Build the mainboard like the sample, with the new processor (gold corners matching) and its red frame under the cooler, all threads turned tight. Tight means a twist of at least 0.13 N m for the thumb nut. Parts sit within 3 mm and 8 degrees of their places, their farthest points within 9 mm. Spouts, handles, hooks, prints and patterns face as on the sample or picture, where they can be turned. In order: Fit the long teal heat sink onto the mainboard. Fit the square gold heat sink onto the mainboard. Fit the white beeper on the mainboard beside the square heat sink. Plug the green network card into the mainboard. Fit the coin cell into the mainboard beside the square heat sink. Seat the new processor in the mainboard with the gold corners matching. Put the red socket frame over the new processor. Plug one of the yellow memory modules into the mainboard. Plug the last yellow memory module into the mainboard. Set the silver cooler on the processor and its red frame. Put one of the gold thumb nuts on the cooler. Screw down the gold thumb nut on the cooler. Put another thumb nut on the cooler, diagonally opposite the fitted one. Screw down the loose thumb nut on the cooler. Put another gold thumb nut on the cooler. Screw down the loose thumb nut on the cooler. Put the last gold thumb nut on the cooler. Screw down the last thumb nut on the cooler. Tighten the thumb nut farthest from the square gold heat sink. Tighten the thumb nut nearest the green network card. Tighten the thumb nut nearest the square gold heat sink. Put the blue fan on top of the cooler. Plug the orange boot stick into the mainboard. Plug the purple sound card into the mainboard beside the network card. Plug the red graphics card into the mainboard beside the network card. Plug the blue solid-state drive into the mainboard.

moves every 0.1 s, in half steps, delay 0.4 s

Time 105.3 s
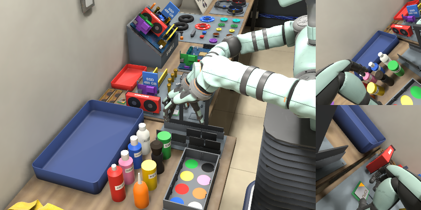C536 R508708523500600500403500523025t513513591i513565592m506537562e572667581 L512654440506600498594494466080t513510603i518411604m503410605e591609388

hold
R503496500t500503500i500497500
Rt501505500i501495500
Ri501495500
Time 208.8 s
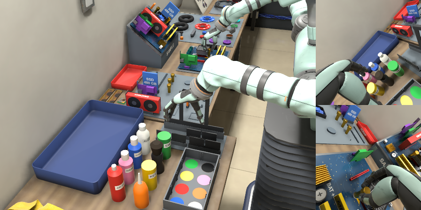C536 R556697635501600500400501508010t512528604i520550605m505551606e646624636 L512654440506600498594494466080t513510603i518411604m503410605e591609388

R497494500503608500500
R499494501501608499500
R500496500501608499500e399482472
R500496500503596500500t501508498i499498499m499495498
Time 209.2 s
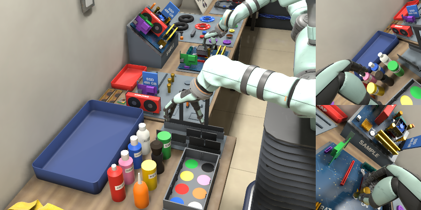C536 R556697635500600499427501568010t512528604i520549605m506551605e642623636 L513654440506600498594494466080t513510603i518411604m503410605e591609388

R501494501504574498500t501500500i500501500m500499500
R503496500501558499500t500499500m500501500e444486472
R503498497500552497500t501499500i500502500m500502500e430452446
R501496499500522497500t501498500i500502500m500502500e453448453
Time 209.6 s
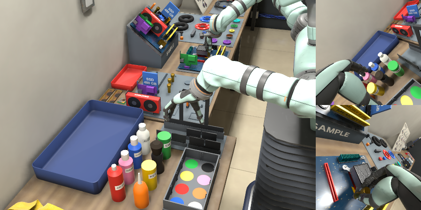C536 R556697635499600499499501600010t512527604i520549605m506551605e623620633 L512654440506600498594494466080t513510603i518411604m503410605e591609388

R500492500500458500500t500497500i500502500m500502500e523496510
R503496500500410500500t500496500i500505500m500504499e574526546
R504496501501396501500
R503496500499392501500
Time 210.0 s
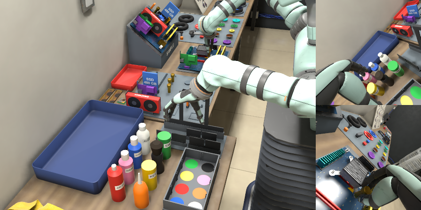C536 R556698635500600500539500592015t512526605i520552605m506554606e609614625 L512654440506600498594494466080t513510603i518411604m503410605e591609388

R501498499499392501500m500501500
R504498498500392500500m500499500
R504496498500392500500
R504496498499396501500
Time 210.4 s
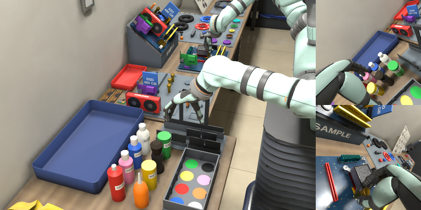C536 R556697635500600500477500597022t512522605i520556605m506558605e621616631 L513654440506600498594494466080t513510603i518411604m503410605e591609388

R503496500499408501500e534502501
R501498501499420501500t501501500
R501496501499424501500t501506500i500496500m500496500e502514504
R501496501499424501500
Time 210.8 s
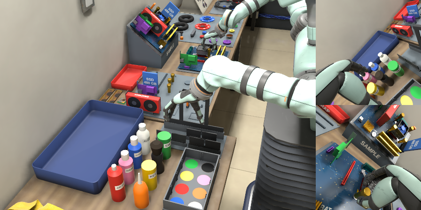C536 R556697634501600500413501550023t512521605i520557605m506557605e641621636 L512654440506600498594494466080t513510603i518411604m503410605e591609388

R504498501500422500500t500505500m500496500
R503498500500412500500i500496500m500496500
R501496496499402501500t500500499i500496500m500500501
R501494496497428503500t500499500i500496500m500501500
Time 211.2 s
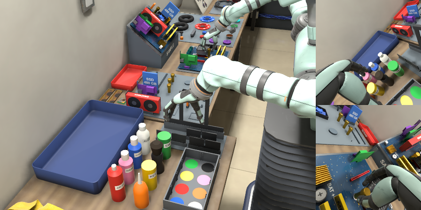C536 R556697635501600500400501491019t513524605i520555605m506555605e646623636 L512654440506600498594494466080t513510603i518411604m503410605e591609388

R501496496497470503500t500506499i499499500m500498499
Rt500512497i499498499m500495498
hold
R501496499500504500500t501513496i499497498m500495498
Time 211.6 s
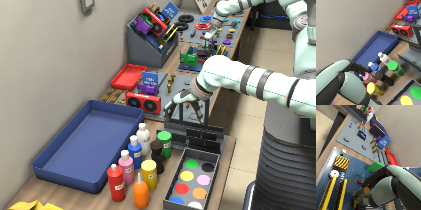C536 R556697635501600500426501432014t513525605i520551605m505553606e639627637 L512654441506600498594494466080t513510603i518411604m503410605e591609388

R500496497501538499500t501514496i499496499m499494498
R500498497503580497500t501513496i499497499
R501496499503592500500
R499496499500584503500t501514495i499496498m500494497
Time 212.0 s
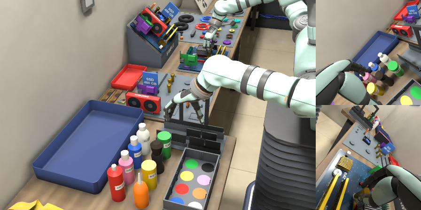C536 R557697635500600499431499428012t513527605i520550605m506552605e637628637 L513654441505600498594494466080t513510603i518411604m503410605e591609388

R499498499499578501500t501515495i499495498m500492497
R499498499500576500500t501516494
R499496499500576500500
R500496500500582500500
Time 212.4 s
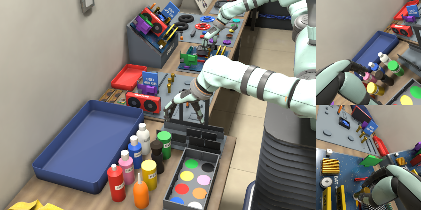C536 R557697635501600501403501474011t513528604i519550605m505552605e644625637 L513654440506600498594494466080t513510603i518411604m503410605e591609388

R499496501501594501500
R499496501503604500500
R500496503503608500500e413488490
R500496503503608500500
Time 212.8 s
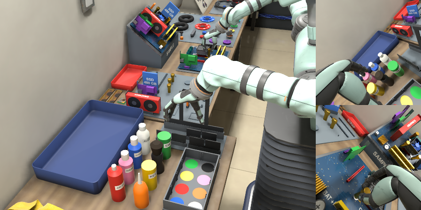C536 R556697634501600499405501531010t512528604i519549604m505552605e646623636 L512654440506600498594494466080t513510603i518411604m503410605e591609388

R500496503501608499500
R503496503501602499500t501510497i500497499m500494498
R503496503503582497500t500502500i500499500m500499500e423484469
R503496503501562496500t500499500i500501500m500501500
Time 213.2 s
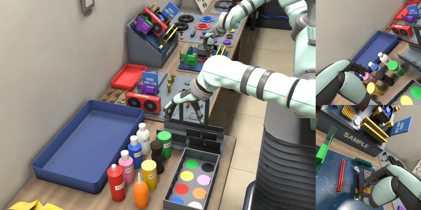C536 R556697635499600499454501589010t513528604i519550604m505552605e634622636 L512654440506600498594494466080t513510603i518411604m503410605e591609388

R504498498500554497500t500499500i500502500m500502500e435464456
R504498498500546500500t500499500i500503500m500502500e429438435
R501494501500528500500t500498500i500502500m500502500
R501492501t500497500i499503500m500503500
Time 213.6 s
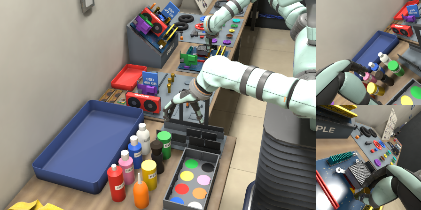C536 R555697635499600500521500598012t512527605i520550604m505553606e616619630 L512655440506600498594494466080t513510603i518411604m503410605e591609388

Ri500502500
hold
Rt501498500
Rt501500500m500499500
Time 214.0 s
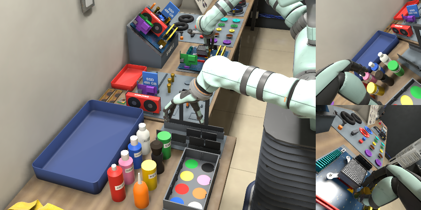C536 R556697635500600500547500588017t512525605i520553605m505555606e605610621 L512655440506600498594494466080t513510603i518411604m503410605e591609388

Rt500497500i500503501m500501500
Ri500504501
hold
Rt500499500
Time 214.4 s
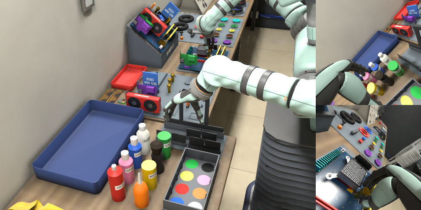C536 R556697635500600499547500588021t512523605i520555605m505557606e605610621 L512654440506600498594494466080t513510603i518411604m503410605e591609388

R503486500
R503468500t500501500i500499500
R498456496501496501500t500499500i500501500m500501500
R492456488501488501500
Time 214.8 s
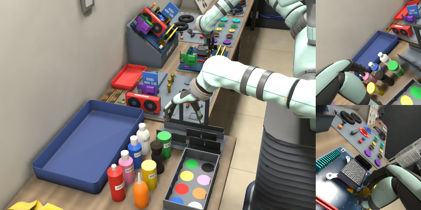C536 R556697635500600500546500589025t512520605i520558606m505558606e605610621 L512654440506600498594494466080t513510603i518411604m503410605e591609388

R485464481501478499500
R477478474500470500500
R473490471500466500500
R474498469500464500500
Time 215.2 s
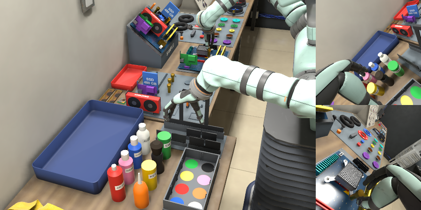C536 R555690634500600500544500590026t512520605i520558606m505559606e607607621 L512654440506600498594494466080t513510603i518411604m503410605e591609388

R474500469500464500500
R475500470500464500500
R474498472499464501500
R474498469499464501500
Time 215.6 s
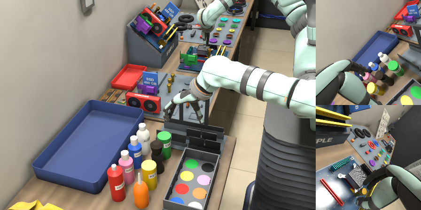C536 R550687629500600501522499597027t512519605i520559606m505559606e608605619 L512654440506600498594494466080t513510603i518411604m503410605e591609388

R475500470500464500500
R474500472500464500500
R473498471499464501500
R474498469499466501500e491506498
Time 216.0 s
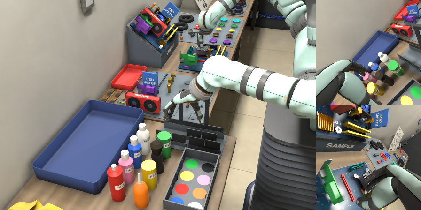C536 R543687622500600500495500600027t512519605i520559606m505559606e607606620 L512654440506600498594494466080t513510603i518411604m503410605e591609388

R475498470499466501500e491506498
R476498470499464501500e492510501
R473498471500464500500
R473500471500464500500
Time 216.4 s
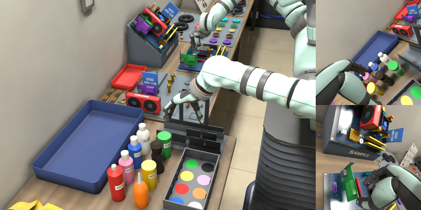C536 R537688615500600501468500595027t512519605i520559606m505559606e605608620 L512654440506600498594494466080t513510603i518411604m503410605e591609388

R474500469499464501500
R475500470499464501500
R474500472499464501500
R474498472499464501500
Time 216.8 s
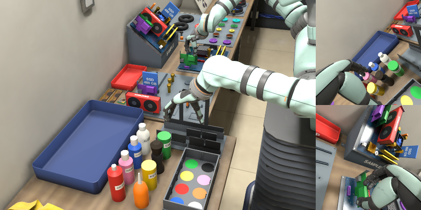C536 R531688609501600501444500583027t512519605i520559606m505559606e604609619 L512654440506600498594494466080t513510603i518411604m503410605e591609388

R475498470499464501500
R475500470500466500500
R473498471500466500500
R473498471499464501500
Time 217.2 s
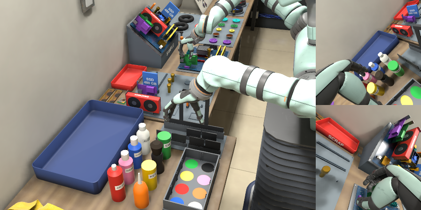C536 R524688602500600500423500564027t512519605i520559606m505559606e602612620 L512654440506600498594494466080t513510603i518411604m503410605e591609388

R475498470499464501500
R475498470499464501500
R475502470500466500500
R476504473500468500500e477514487
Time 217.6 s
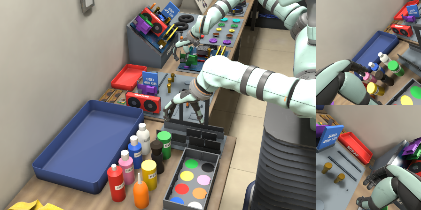C536 R518689595500600501409500541027t512519605i520559606m505559606e600615620 L512654440506600498594494466080t513510603i518411604m503410605e591609388

R480512477499472501500
R485518481499476501500
R491522489499484501500
R497522495
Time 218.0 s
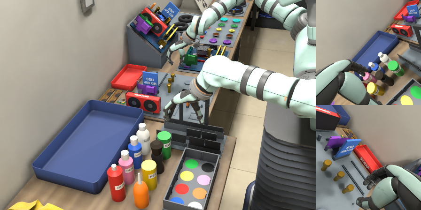C536 R512690588500600501401500515027t512519605i520559606m505559606e597618619 L512654440506600498594494466080t513510603i518411604m503410605e591609388

R501514499500498500500
R503506500
hold
hold
